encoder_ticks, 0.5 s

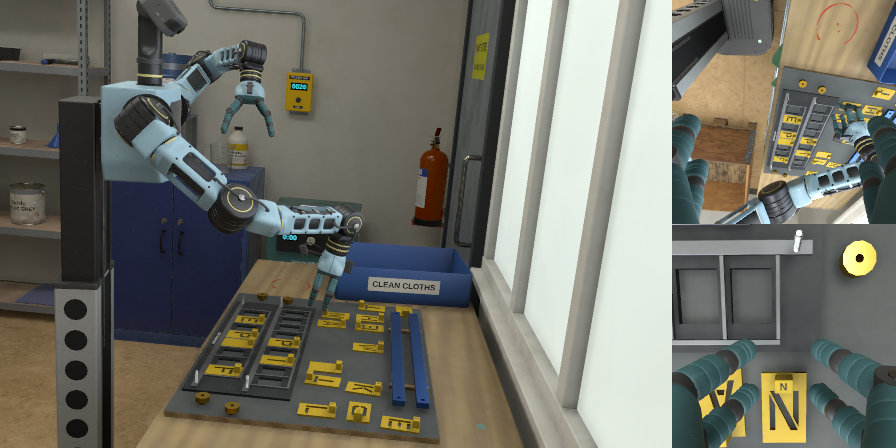R joints 46 14 -47 57 49 -98 -53, 505 -153 54, -24 4 -97, 17 99 0, 37, tips 19 -27 131, 19 27 131, -19 27 131, -19 -27 131. L joints 149 66 -114 133 -44 80 64, 302 141 444, -1 -34 -94, 100 0 -1, 112, tips 19 66 131, 19 -66 131, -19 -66 131, -19 66 131. Torso joints 845. Base. Camera 330 -1806 652, 12 97 -23, 99 -10 7
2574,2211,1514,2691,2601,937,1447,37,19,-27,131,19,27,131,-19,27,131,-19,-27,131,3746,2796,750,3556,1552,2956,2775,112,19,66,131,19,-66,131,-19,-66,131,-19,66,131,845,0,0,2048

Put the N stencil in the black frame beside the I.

2569,2199,1509,2654,2591,972,1437,30,19,-23,131,19,23,131,-19,23,131,-19,-24,131,3746,2796,750,3556,1552,2956,2775,112,19,66,131,19,-66,131,-19,-66,131,-19,66,131,845,0,0,2048
